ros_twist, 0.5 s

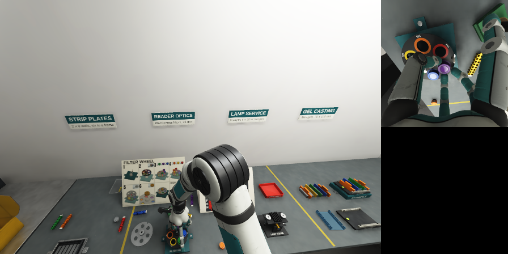R 439 197 903, -1 0 -100, 41 -91 0, 31, tips 0 -23 146, 99 -32 139, 13 19 146, -14 19 146, -101 -33 138. Base. Head -6 27. Camera 33 179 1714, 89 -9 -45, -10 -100 0

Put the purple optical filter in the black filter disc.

twist: {linear: {x: -0.001, y: 0.000, z: 0.029}, angular: {x: 0.00, y: 0.00, z: 0.00}}
gripper: {position: 0.031}
thumb: {thumb_x: 0.000, thumb_y: 0.000, thumb_z: 0.000}
index: {index_x: 0.017, index_y: -0.006, index_z: -0.013}
middle: {middle_x: 0.000, middle_y: 0.000, middle_z: 0.000}
ring: {ring_x: 0.000, ring_y: 0.000, ring_z: 0.000}
little: {little_x: -0.013, little_y: -0.005, little_z: -0.010}
cmd_vel: {linear: {x: 0.000, y: 0.000}, angular: {z: 0.000}}
head: {pan: 0.00, tilt: 0.00}
